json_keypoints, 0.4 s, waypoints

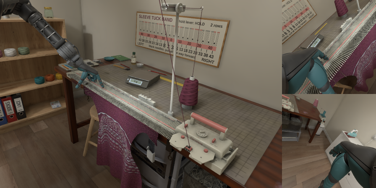R 369 -543 1006, 0 0 -100, 100 0 0, 96, tips 15 -12 123, 21 106 124, 4 106 125, -13 107 122. L 331 518 800, 1 0 -100, -89 -46 -1, 89, tips 13 31 114, 21 -107 124, 5 -40 64, -10 -38 59. Base. Camera 642 -410 1224, -3 90 -43, 100 6 6
{"right": {"points": [368.8, -542.9, 1126.1, 310.8, -542.8, 1006.1, 426.8, -542.8, 1006.1], "thumb": [14.9, -12.0, 123.1], "index": [21.1, 105.6, 124.2], "middle": [3.9, 106.3, 125.3], "ring": [-12.6, 106.7, 121.6]}, "left": {"points": [329.7, 517.7, 919.9, 282.2, 492.7, 799.5, 379.2, 542.6, 800.3], "thumb": [13.0, 30.6, 114.0], "index": [20.8, -107.0, 123.7], "middle": [5.3, -39.9, 64.1], "ring": [-10.3, -37.8, 58.9]}, "base": [0.0, 0.0, 0.000]}

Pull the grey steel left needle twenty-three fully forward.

{"right": {"points": [368.8, -543.0, 1126.3, 310.8, -543.0, 1006.3, 426.8, -542.9, 1006.3]}, "left": {"points": [372.2, 521.4, 928.7, 324.4, 496.3, 808.6, 420.8, 545.8, 808.8], "thumb": [13.1, 30.5, 114.1], "index": [21.1, -105.7, 124.2], "middle": [5.3, -39.1, 64.9], "ring": [-10.4, -37.9, 58.9]}, "base": [-0.1, -0.2, 0.000]}
